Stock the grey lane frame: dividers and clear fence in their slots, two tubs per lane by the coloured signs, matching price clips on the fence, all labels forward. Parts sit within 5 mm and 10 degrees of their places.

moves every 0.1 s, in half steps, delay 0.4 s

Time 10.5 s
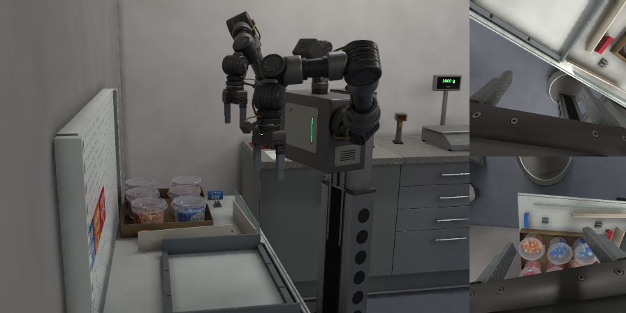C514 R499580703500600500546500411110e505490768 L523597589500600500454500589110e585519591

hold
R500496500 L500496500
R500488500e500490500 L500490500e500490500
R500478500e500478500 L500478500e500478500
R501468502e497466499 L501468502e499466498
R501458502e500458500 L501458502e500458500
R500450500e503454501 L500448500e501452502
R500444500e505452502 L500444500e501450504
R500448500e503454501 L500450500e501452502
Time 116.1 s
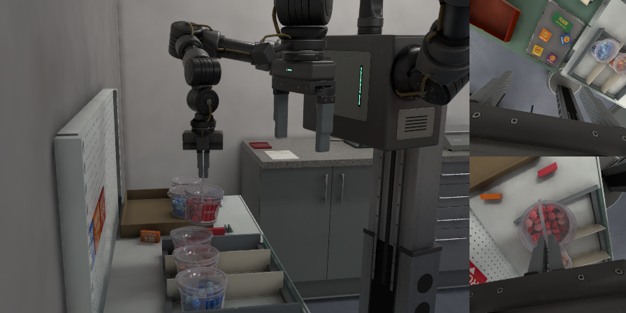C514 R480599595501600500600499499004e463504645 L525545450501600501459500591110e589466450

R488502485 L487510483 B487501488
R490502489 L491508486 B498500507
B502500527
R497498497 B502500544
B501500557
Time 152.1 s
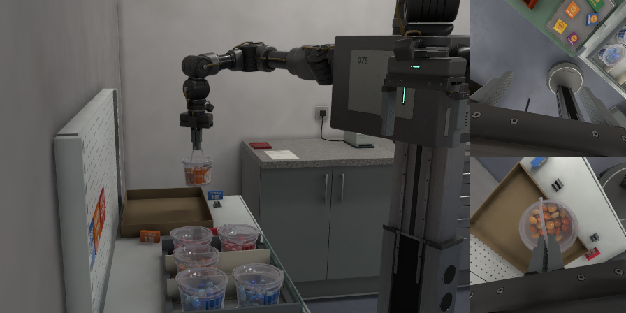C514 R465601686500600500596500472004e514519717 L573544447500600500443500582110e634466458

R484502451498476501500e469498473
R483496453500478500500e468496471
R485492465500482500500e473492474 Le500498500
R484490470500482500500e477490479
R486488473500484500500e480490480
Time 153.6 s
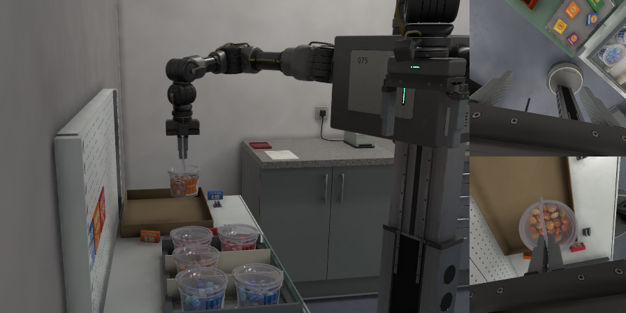C514 R455602661500600500599500517004e497519700 L573544447500600500443500582110e634466458

R499496498
hold
hold
hold
R503496497
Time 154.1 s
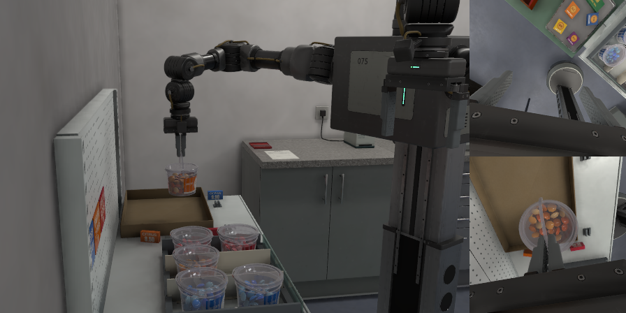C514 R453600660500600500598500521004e496517699 L573544447500600500443500582110e634466458

R508486486
R514476469e495480493
R528474443e485472478
R538478420e480470469
R547484404e473470457
R549486401500502500500e470470449
R550488398e467470440
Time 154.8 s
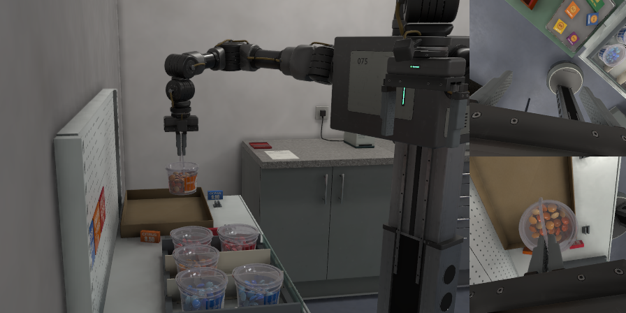C514 R455598657500600500598500521004e496516698 L573544447500600500443500582110e634466458

R549492401e466478432
R550494398e466478419
R550494398e467480412
R548496399499502498500e470482409
R548496399
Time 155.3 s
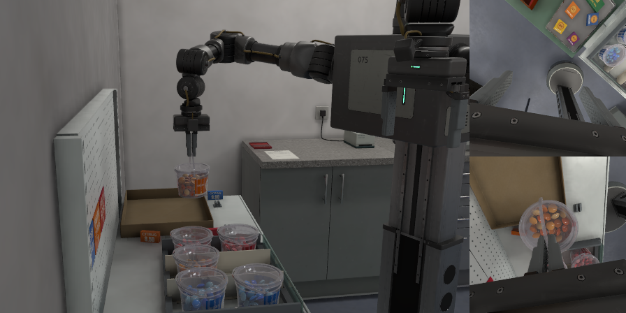C514 R466594634499600500598500520004e489508687 L573544447500600500443500582110e634465458

R549498401
R550498398
R548498399
R549496401e496490391
R549496401500502500500e502490390
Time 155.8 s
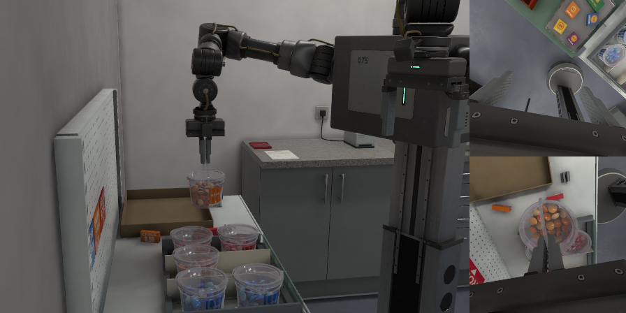C514 R479594607500600500598500519004e481504664 L573544447500600500443500582110e634466458

R550498398e510490388
R550498398
R549498401e524486393
R549506401e532486390
R545520409e533502398
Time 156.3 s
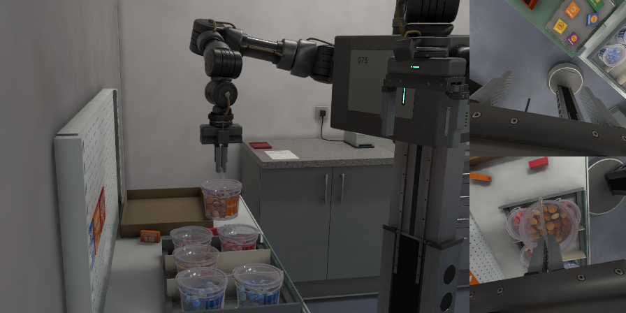C514 R491594581500600500598500519004e478502636 L573544447500600500443500582110e634466458

R535550427498502501500e523534419
R524578449e518560434
R513596472e506580459
R506594487e505580473
R502582499e501566487
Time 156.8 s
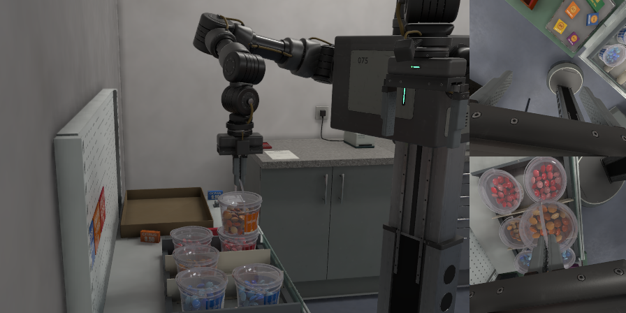C514 R504596555500600501598499518004e485501607 L573544447500600500443500582110e634466458

R501566502
R501544502
R501530502
R500520500
R500512500
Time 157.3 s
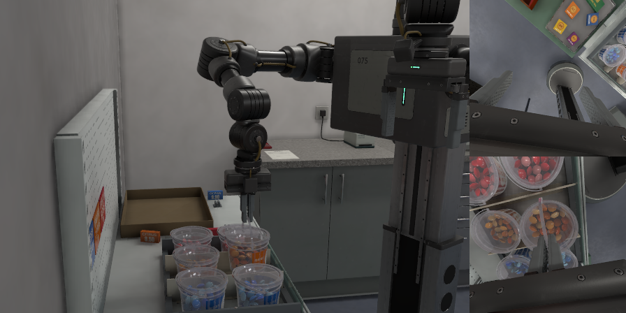C514 R507618547500600500599500517004e487518596 L573544447500600500443500582110e634466458

hold
hold
hold
hold
R501498502
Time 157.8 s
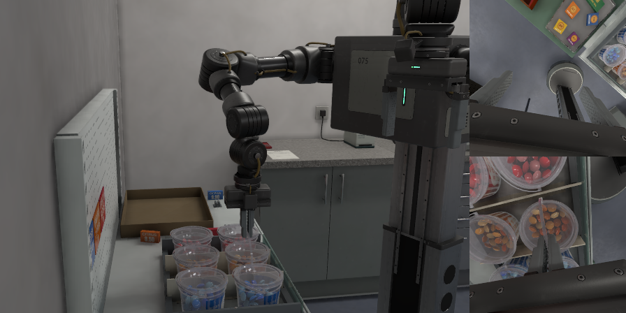C514 R507627547500600500598500517004e488525595 L573544447500600500443500582110e634466458

hold
hold
R501496502
hold
hold
R500500500500500500510
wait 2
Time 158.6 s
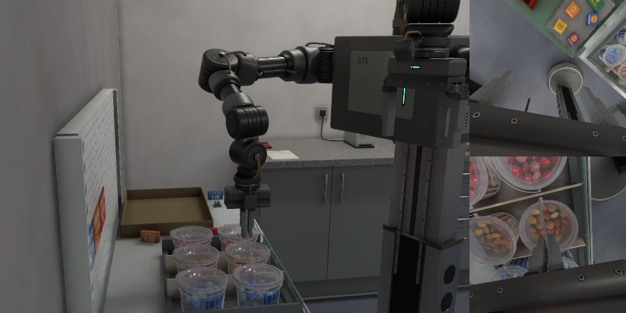C514 R507627548500600500598500517004e488525595 L573544447500600500443500582110e634466458

hold
R498500501
R482496496
R461494493
R445496490
R443502489
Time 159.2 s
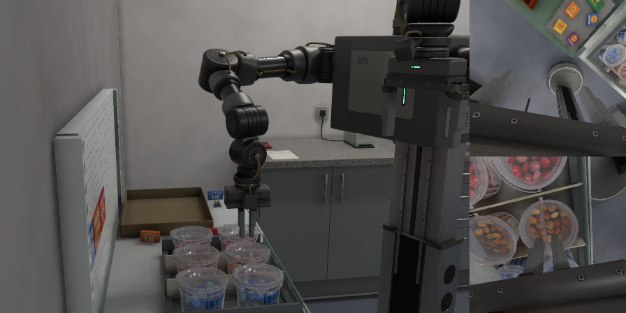C514 R507627548500600500598500517014e488525596 L573544447500600500443500582110e634466458

R450512491
R461522493
R473530495
R480532497
R487528499
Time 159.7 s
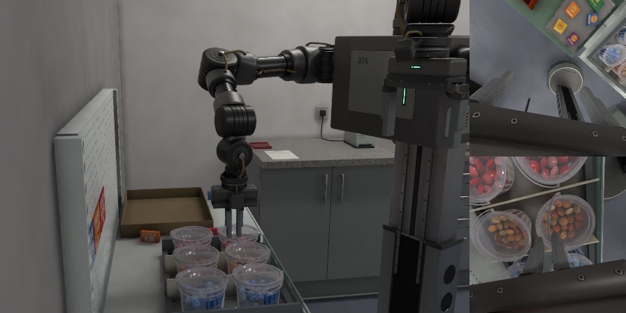C514 R498626546500600500598500517014e487524597 L573544447500600500443500582110e634466458

R493522498
hold
hold
R501500502
hold
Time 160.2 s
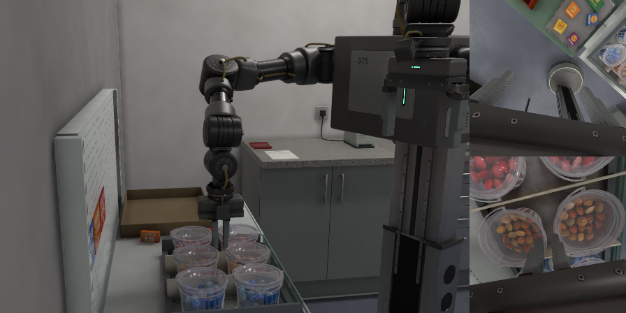C514 R490633544500600500598500517014e488530595 L573544447500600500443500582110e634466458

hold
hold
R496484506500496500500e496480501
R490470512500490500500
R472464534500480500500
R455472557500470500518
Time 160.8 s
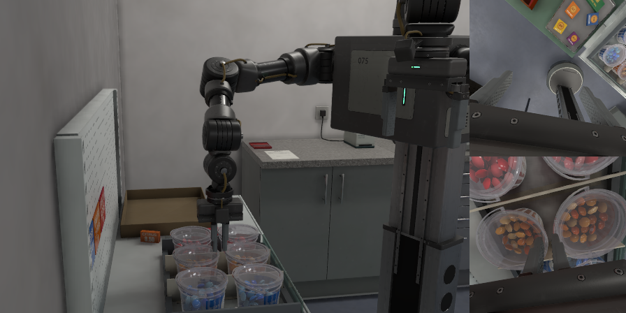C514 R490635544500600500598500517014e488531595 L573544447500600500443500582110e634466458

R439480576500464500500
R431488585500462500500
R428492588500462500500e472488581
R426494589500464500500e475492582
R430496588500464500500e480498580
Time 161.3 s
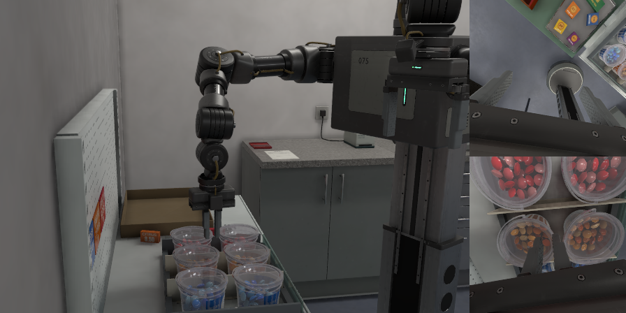C514 R483628553500600500594500533024e484524602 L574544447500600500443500582110e634466458

R428498588501464502500e484502576
R428500588501464502500e488506573
R429504590500462500500e492512569
R430508588500462500500e495514562
R429512586500462500500e495518551
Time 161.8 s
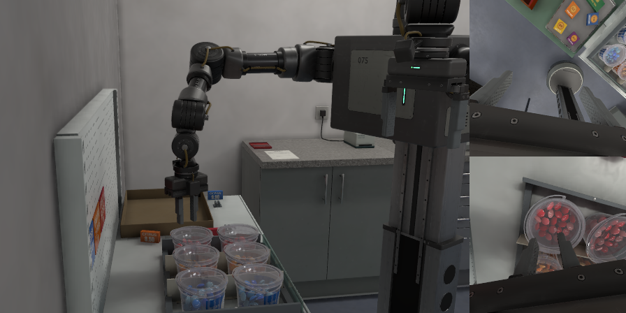C514 R465627575500600500578500563032e478521622 L573544447500600500443500582110e634466458

R434518582503462501500e500526540
R439520576501462502500e499526532
R446530567500462500500e503534520
R455540557500464500500e502538506
R468544540501470502500e503536497
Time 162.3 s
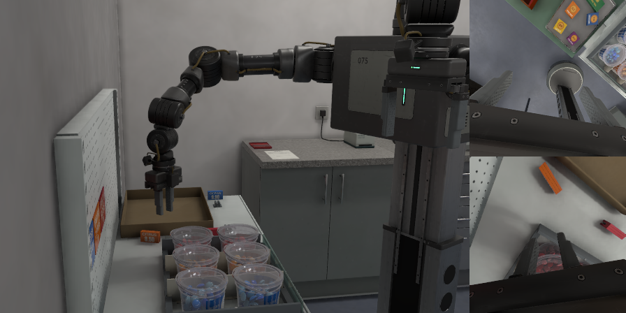C514 R446629598500600500553500585032e476524639 L573544447500600500443500582110e634466458

R479542525501476502500
R489534510501482502500
R495524504500488500500
R499514503
hold
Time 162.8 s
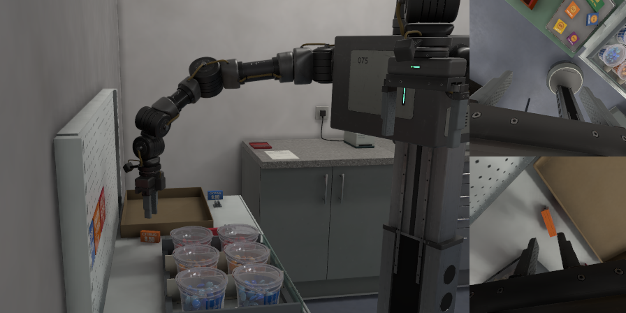C514 R434638613500600500525500597032e477532643 L573544447500600500443500582110e634466458

hold
hold
R500518500
R502536499
R502548499
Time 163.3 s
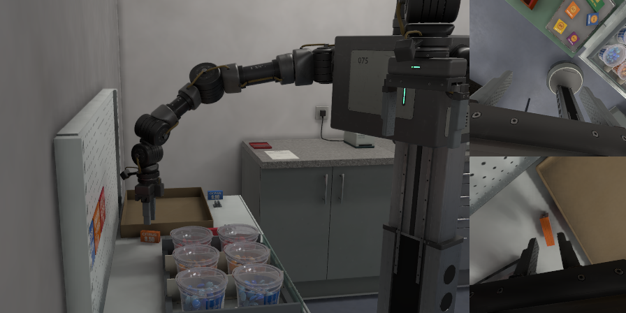C514 R433642614500600500518500598032e477537641 L573544447500600500443500582110e634466458

R500548500
R500540500
R500528500
R500514500
hold
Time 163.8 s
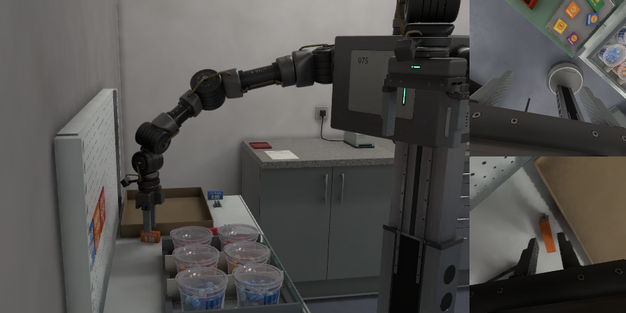C514 R433650614500600500518500598032e478542638 L573544447500600500443500582110e634466458

hold
R500500500500500500468
hold
R500500500
hold
hold
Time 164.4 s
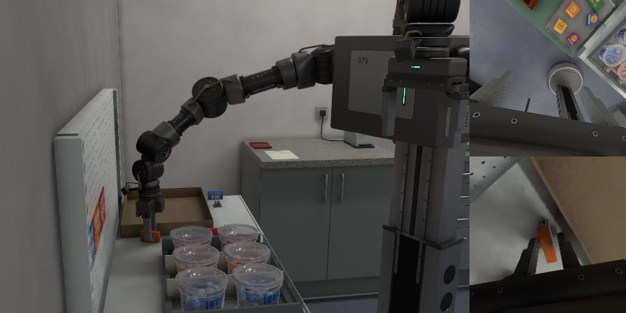C514 R434655614500600500518500598032e480547635 L573544447500600500443500582110e634466458

hold
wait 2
R500478500500496500500
R502456499500490500500
R509432495500480500500
R518422491500470500500e489440545
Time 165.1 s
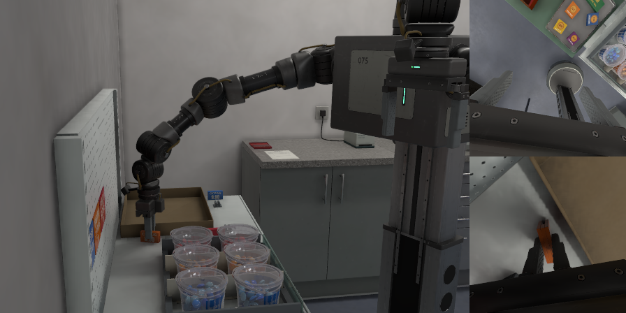C514 R433655614500600500518500598015e480547635 L573544447500600500443500582110e634466458

R528418483500464500500
R537424478500460500500
R546436470499460498500
R553444465499462498500
R558454461502462499500
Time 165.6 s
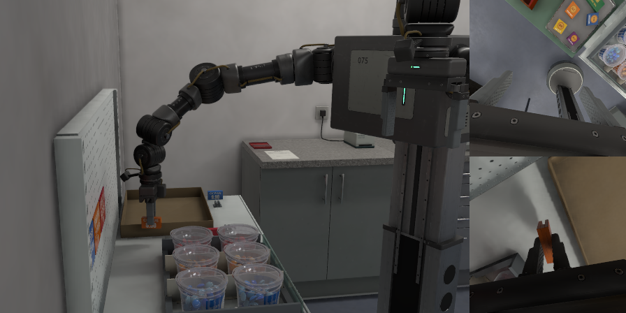C514 R436641613499600500501500600015e477537642 L573544447500600500443500582110e634466458

R565460457500460500500
R574468451499460498500
R577472450499462498500
R582478446502462499500
R585484443502462499500e498480460
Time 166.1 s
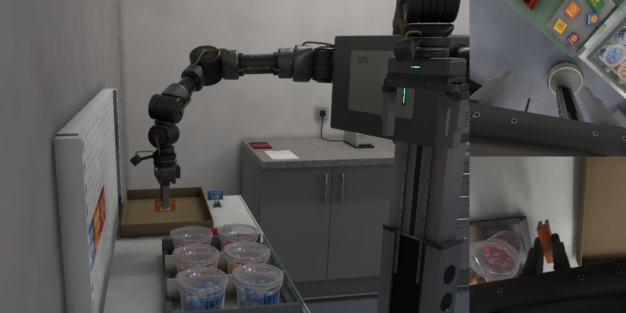C514 R449625604499600500466500594015e476523648 L573544447500600500443500582110e634466458

R588490439499460498500e500482449
R593494440499460498500e501494446
R597496439500462500500e504498435
R597500439500462500500
R594502437499462498500
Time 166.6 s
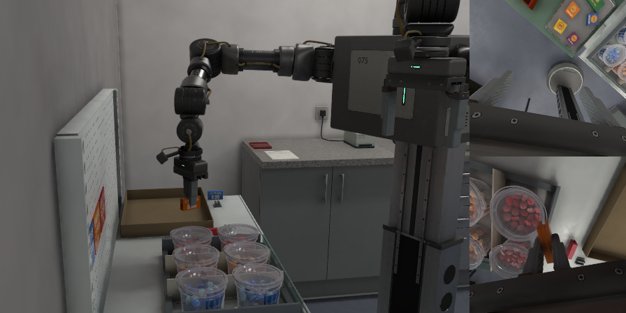C514 R470620590499600500436499577015e476518643 L573544447500600500443500582110e634466458

R594506437499462498500
R592508438500462500500
R589512441500460500500
R586516445500460500500e531514410
R582522446499460498500e534514413
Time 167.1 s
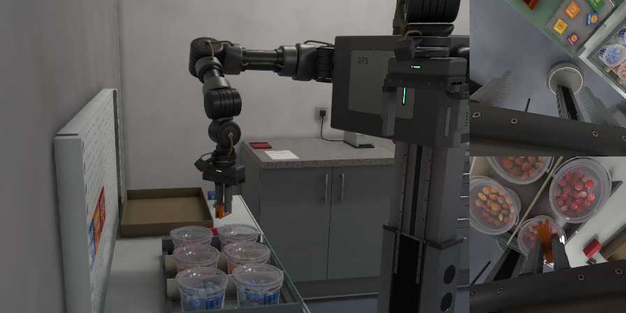C514 R494619574500600500413500550015e477517625 L573544447500600500443500582110e634466458

R577528450499462498500
R571534455500462500500
R559542463500464500500
R546550470500466500500
R529554481500472500500
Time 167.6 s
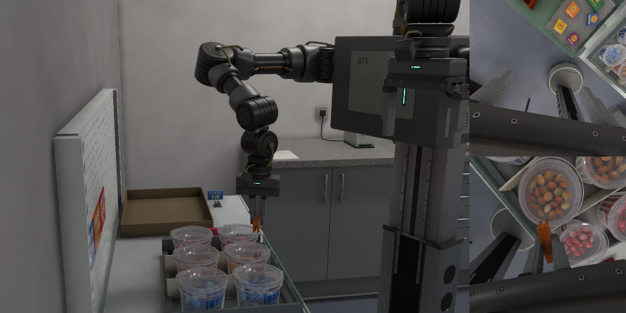C514 R517624559500600500401500516015e484521602 L573544447500600500443500582110e634466458

R514554491498478501500
R503544497498488501500
R502530499
R501514502
hold
